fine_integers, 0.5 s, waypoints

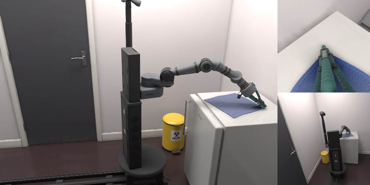R 783 -456 868, 58 -44 -68, -25 -90 37, 6. Base. Camera -541 -1755 1678, 26 88 -39, 96 -28 -1
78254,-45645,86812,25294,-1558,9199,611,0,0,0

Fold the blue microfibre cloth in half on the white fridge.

76550,-45824,90481,25353,1492,8222,419,0,1,0
